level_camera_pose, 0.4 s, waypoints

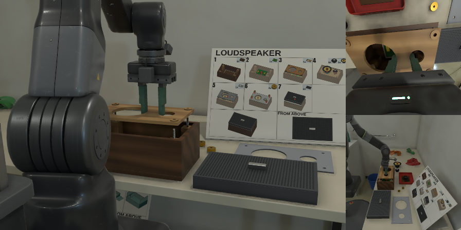R -53 237 930, 0 100 0, 94 0 -33, 36. Base. Camera 381, 0 26 97, 100 1 0
R487559482500600500594500467036 B500500500

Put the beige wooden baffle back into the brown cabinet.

R486563482500600500594500467000
